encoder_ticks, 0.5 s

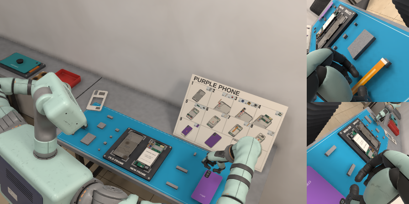R joints 59 75 -28 79 158 -120 -35, 508 -359 119, 0 0 -100, -13 99 0, 1, tips 15 29 91, 15 50 92, 6 36 62. L joints 28 89 -28 122 126 -60 -35, 393 272 6, 0 0 -100, -17 98 0, 9, tips 14 -24 90, 15 -55 91, 5 -36 63. Torso joints 171. Base. Camera -193 -598 1053, 60 46 -66, 63 -77 4
2721,2898,1725,2952,3850,681,1646,1,15,29,91,15,50,92,6,36,62,2370,3061,1724,3437,3487,1361,1652,9,14,-24,90,15,-55,91,5,-36,63,171,0,0,2048

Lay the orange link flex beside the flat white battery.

2721,2898,1725,2952,3850,681,1646,1,14,29,91,15,50,92,6,37,62,2370,3061,1724,3437,3487,1361,1652,0,14,-29,90,15,-46,92,5,-36,63,171,0,0,2048
